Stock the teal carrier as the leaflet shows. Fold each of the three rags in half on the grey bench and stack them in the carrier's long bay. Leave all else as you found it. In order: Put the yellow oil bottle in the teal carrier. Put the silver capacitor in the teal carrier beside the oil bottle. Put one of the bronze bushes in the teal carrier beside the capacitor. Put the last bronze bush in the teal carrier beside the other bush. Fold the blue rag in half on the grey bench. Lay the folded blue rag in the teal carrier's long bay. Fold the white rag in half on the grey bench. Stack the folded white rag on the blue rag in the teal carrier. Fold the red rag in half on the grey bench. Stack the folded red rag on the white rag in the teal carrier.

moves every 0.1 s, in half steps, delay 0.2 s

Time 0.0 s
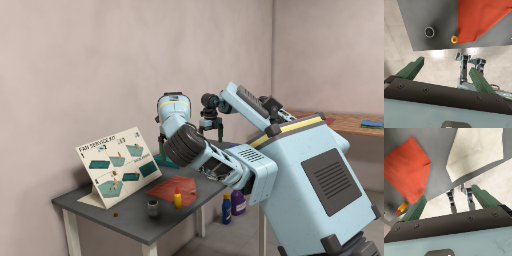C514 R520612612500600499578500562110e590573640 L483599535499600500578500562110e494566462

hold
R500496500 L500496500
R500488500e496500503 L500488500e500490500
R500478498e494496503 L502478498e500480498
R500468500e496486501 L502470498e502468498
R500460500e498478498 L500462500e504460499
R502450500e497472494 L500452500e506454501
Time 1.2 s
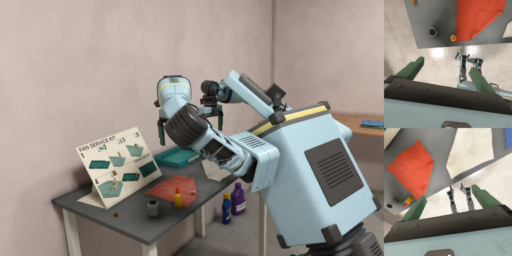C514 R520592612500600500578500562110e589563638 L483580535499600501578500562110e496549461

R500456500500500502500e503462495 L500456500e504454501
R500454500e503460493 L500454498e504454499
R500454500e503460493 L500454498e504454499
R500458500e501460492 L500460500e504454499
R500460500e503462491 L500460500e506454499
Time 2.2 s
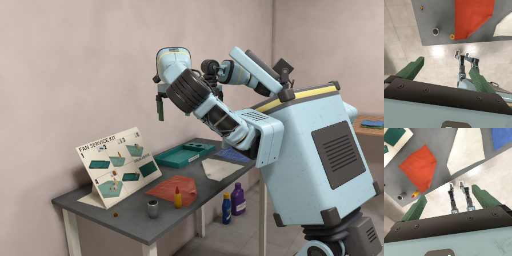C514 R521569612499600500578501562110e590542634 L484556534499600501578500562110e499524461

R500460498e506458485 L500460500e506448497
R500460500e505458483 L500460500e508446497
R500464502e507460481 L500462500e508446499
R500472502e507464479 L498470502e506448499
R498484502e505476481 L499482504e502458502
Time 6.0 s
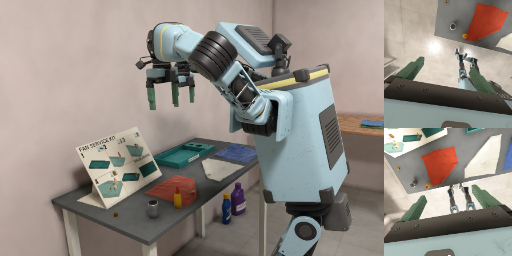C514 R485558593500600499552501585110e544527631 L477544508499600500552500585110e520504443

B525498562
B521498553
B517498542
B512499530
B507499517
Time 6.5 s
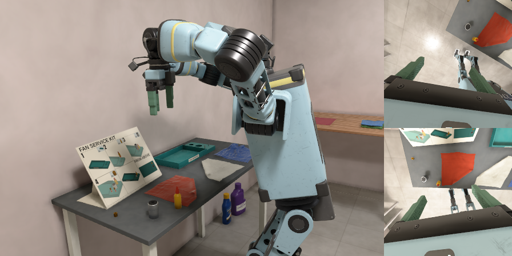C514 R465558574501600499531501595110e516527625 L477545489499600500531500595110e534504436

hold
hold
hold
hold
hold
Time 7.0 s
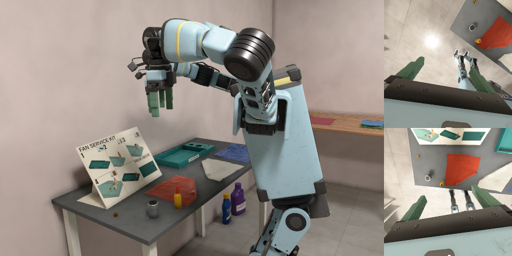C514 R463557570500600499526501596110e512527624 L479544486499600500527500596110e536504436

hold
L499502498
L497508490500498500500
L493518481499496502500
L488530470499494502500
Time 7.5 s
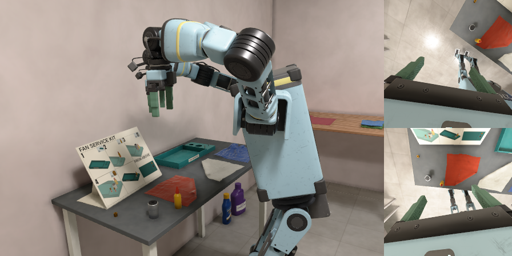C514 R463557570500600499526501596110e512527624 L478545485499600500526500596110e536504435

L485542459499492502500
L481554453499490504500e497550466
L479568452497490505500e494560462
L479580452497490505500e494568462
L480590456497492505500e492576465
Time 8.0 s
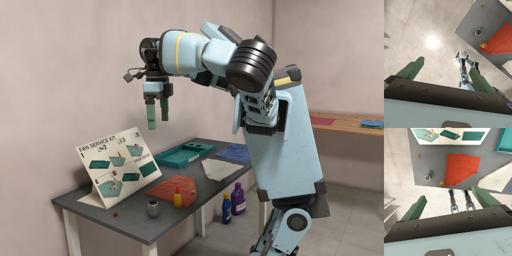C514 R463557570500600499526501596110e512527624 L474558474496600499519502598110e535515428

L480600466497494505500e489586466
L482606478498496507500e486592471
L481610493498498507500e483594478
L482614509498502507500e477598485
L483612528499506511500e476600496
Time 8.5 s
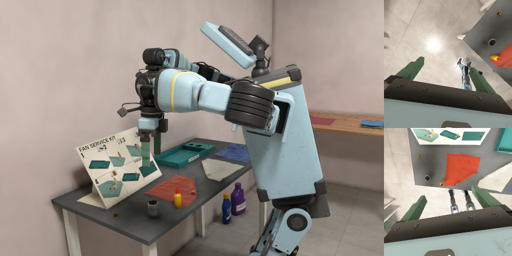C514 R463557570500600499526501596110e512527624 L468585466491600497513504599110e532539419

L484602546501510512500e477602500
L488594561503512512500e470600510
L488584576504514515500e468592519
L488566584505516517500e468582525
L494558591508516514500e469578529
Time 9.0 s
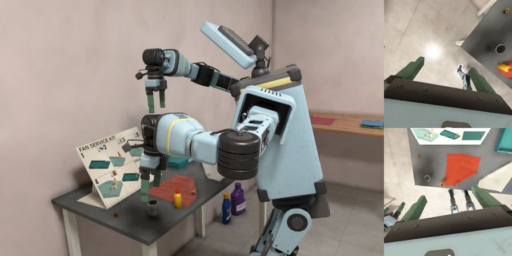C514 R463557570500600499526501596110e512527624 L463612479480598500522505597110e524566421

L496546592509516516500e472570533
L500532589509516516500e474560532
L502522584510514514500e475550532
L503516572509512512500e481540528
L504508559508510512500e485530523
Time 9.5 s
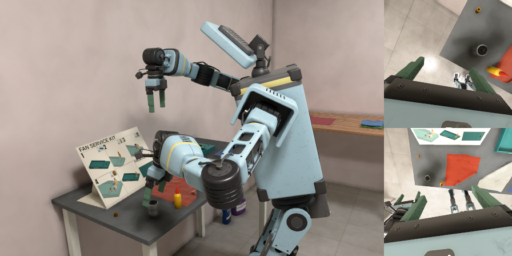C514 R463558570501600499526501596110e512528624 L463623501468594510534502594110e516585430

L506506544505508509500e488522518
L504502528504506505500
L501500512
hold
L500500500
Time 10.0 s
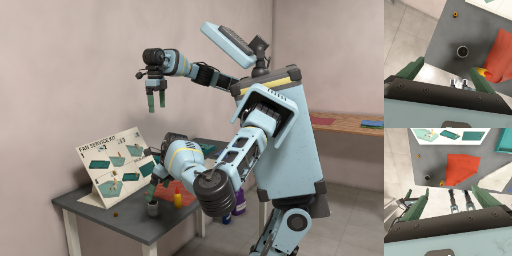C514 R463557570500600499526501596110e512527624 L464625514461591517541500591110e513590434

hold
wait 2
R499500496498500501500
R500502492496502501500
R500504485492504500500
R499506480490504501500
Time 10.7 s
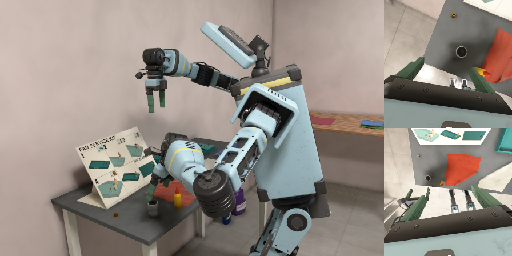C514 R463558569500600498527502596110e512528624 L464625514462591517541500591110e513590434

R498506476486504502500e499500504
R498506469484506502500e503500510
R501504465480508501500e498504509
R501506458477508500500e498508507
R499502452473510499500e498506509
